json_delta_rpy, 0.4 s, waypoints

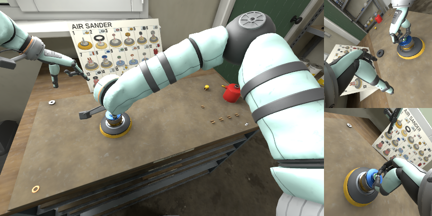R 535 -7 87, 1 7 -100, 100 -1 1, 0, tips 13 31 87, 16 48 88, 5 38 53. L 648 101 167, 0 0 -100, -17 99 0, 60, tips 12 11 103, 13 -88 104, 5 -37 63. Base. Head -21 36. Camera 192 -32 476, 61 -29 -74, -35 -93 8

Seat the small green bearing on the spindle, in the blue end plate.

{"right": {"position": {"x": 1.2, "y": -2.0, "z": 17.5}, "rotation": {"roll": -0.3, "pitch": 0.5, "yaw": 0.0}, "thumb": {"thumb_x": 1.8, "thumb_y": 1.0, "thumb_z": 2.2}, "index": {"index_x": -0.3, "index_y": -0.1, "index_z": 2.1}, "middle": {"middle_x": 0.0, "middle_y": 0.0, "middle_z": -0.1}}, "left": {"position": {"x": -25.3, "y": 13.7, "z": -8.1}, "rotation": {"roll": 0.1, "pitch": 0.1, "yaw": -1.1}, "grip": 0.51, "thumb": {"thumb_x": 0.1, "thumb_y": -14.4, "thumb_z": -4.6}, "index": {"index_x": 0.0, "index_y": 13.2, "index_z": -6.6}, "middle": {"middle_x": 0.0, "middle_y": 0.0, "middle_z": -0.1}}, "base": {"forward": 0.0, "left": 0.1, "turn_left": 0.0}}
